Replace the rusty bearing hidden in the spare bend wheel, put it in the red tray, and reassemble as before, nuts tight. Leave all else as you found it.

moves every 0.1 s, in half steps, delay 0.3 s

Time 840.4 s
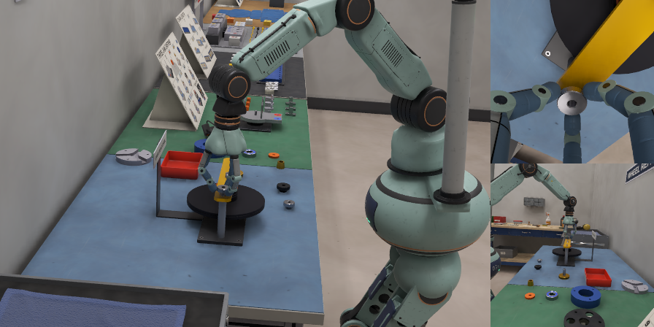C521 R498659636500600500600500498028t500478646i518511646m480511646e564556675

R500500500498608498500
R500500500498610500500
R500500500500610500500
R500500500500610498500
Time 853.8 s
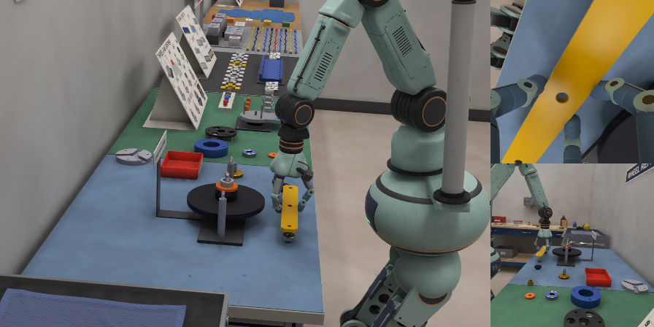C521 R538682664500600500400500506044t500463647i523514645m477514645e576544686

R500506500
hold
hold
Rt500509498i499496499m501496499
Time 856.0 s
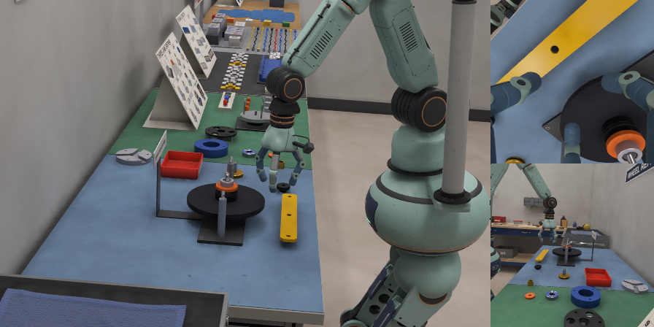C521 R529664665500600499406500466064t500459646i534520646m466520646e584538691

R419478504500450502500
R431496505500452502500
R449516503500458502500
R469540501500474502500
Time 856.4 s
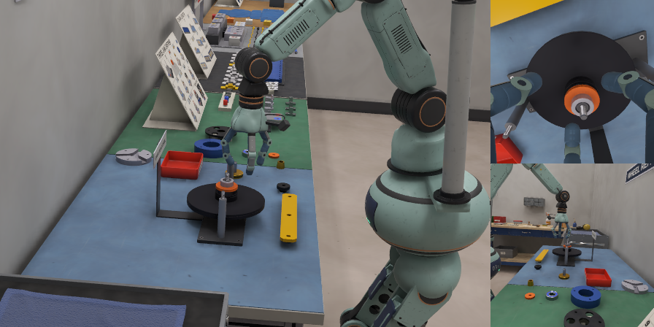C521 R509654666501600499425500434067t500458646i536520647m464521646e577542691

R485554499500488502500
R496556501
R500550500
R500538500500500500500
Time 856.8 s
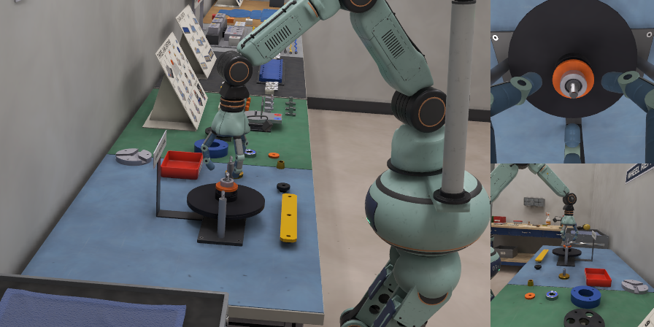C521 R500660666500600500444500417068t500458646i536520647m464521646e569548690

R500524500
hold
hold
hold
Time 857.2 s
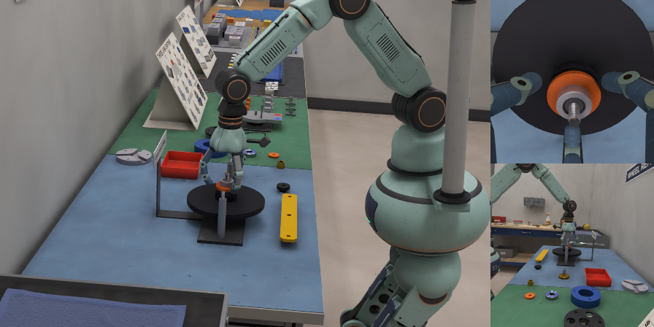C521 R499669666500600500445500416068t500458646i536520647m464521646e564552688

hold
R500504498t500508500i495497499m507496500
R502506498t500510500m508495500
Rt500504500m504498500
Rt500503500i496498500m504498500
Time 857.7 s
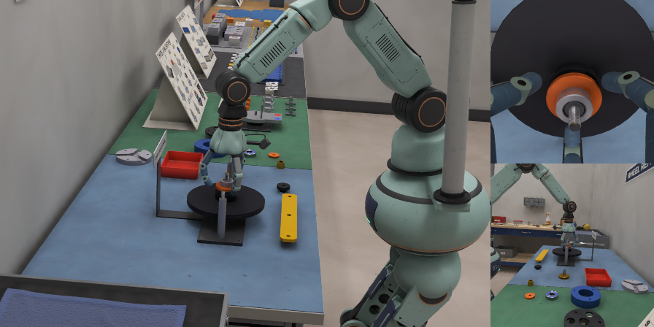C521 R499670666500600500445500416068t500458646i536520647m464521646e564552688

Rt500501500i498499500m502499500
Rt500506498i493496498m507496498
Rt500510497i488493496m512493496
Rt500511497i486492496m514492495
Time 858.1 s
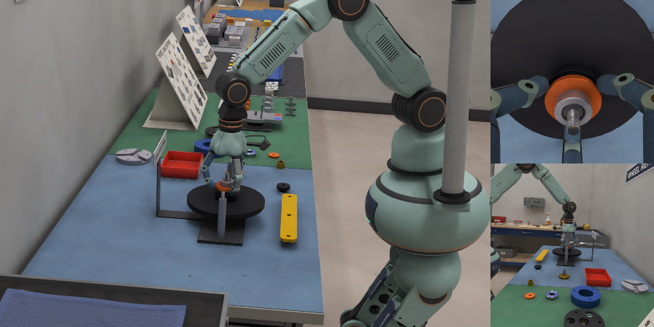C521 R500671666500600500445500416054t500466646i531518646m470518647e563553688

R500488500
R500476500
R500464500i487493496
R500456500
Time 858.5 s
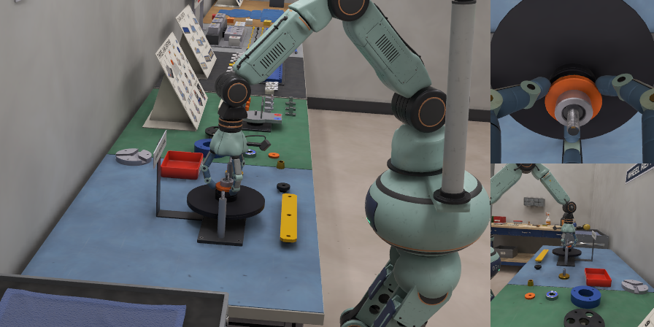C521 R500671666500600500445500416051t500468646i530517646m471517646e563553688

R500460500
R500470500
R500484500
hold
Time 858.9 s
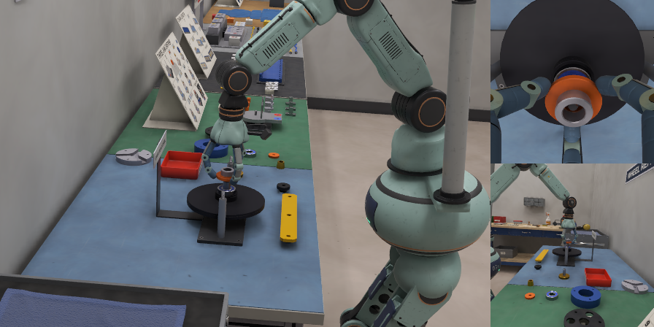C521 R500662666500600500445500416051t500468646i530517646m471516646e567550689

hold
hold
R500486500
R502472502m514494496
R509468510
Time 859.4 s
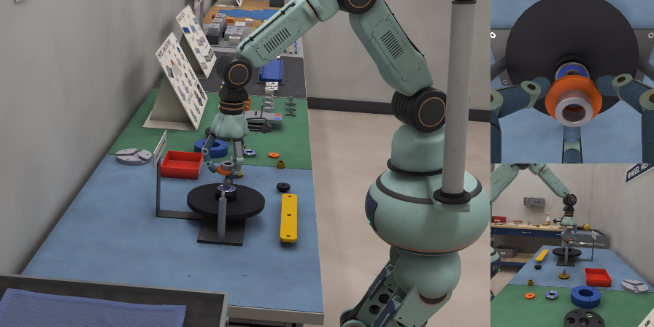C521 R500659666500600500445500416051t500468646i530517646m471516646e568548690

R517474523
R530488540
R541506554
R550522565
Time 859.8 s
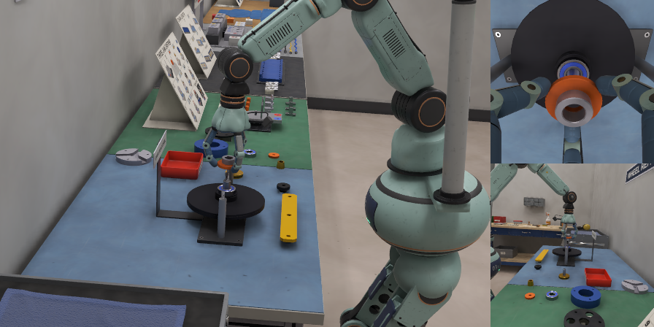C521 R500655667500600500445500416051t500468646i530517646m471517646e571546691

R555532572
R556536574
R556536574
R555536572502500500500
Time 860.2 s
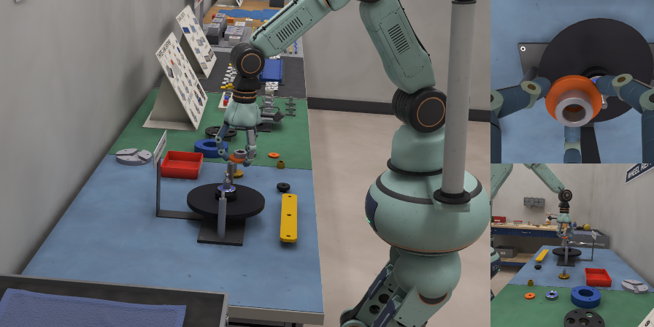C521 R509656678500600499445500416051t500468646i530517646m471517646e577541696

R555538572
R555542570
R552542568
R547540563
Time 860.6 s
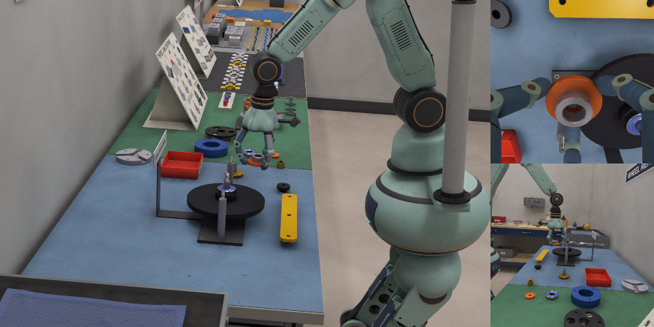C521 R521663694500600499445499416051t500468646i530517646m471517646e582538701

R541538556
R537540547
R531540538
R521538528
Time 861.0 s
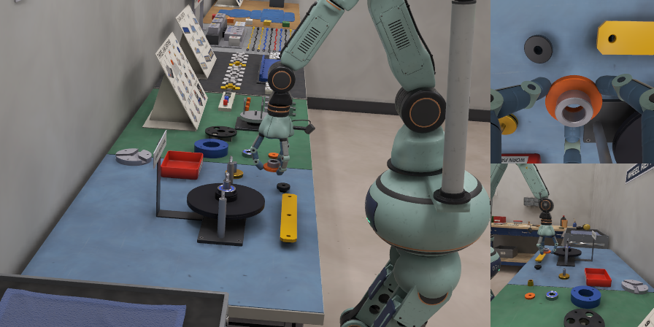C521 R532672708500600499445499416051t500468646i530517646m471517646e582538706

R515538519
R509534510
R503528505
R500522502
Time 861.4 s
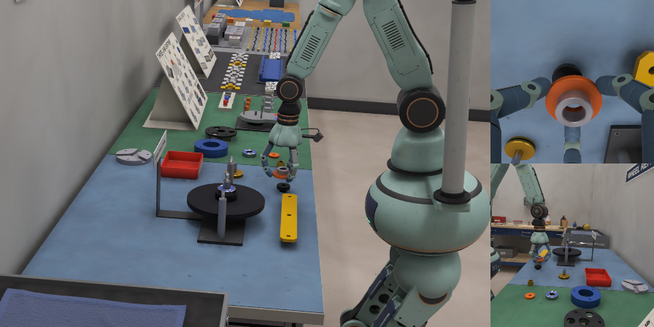C521 R539681717500600499445499416051t500468646i530517646m471517646e578541711

R500514500
R500506498
Rm514495496
hold
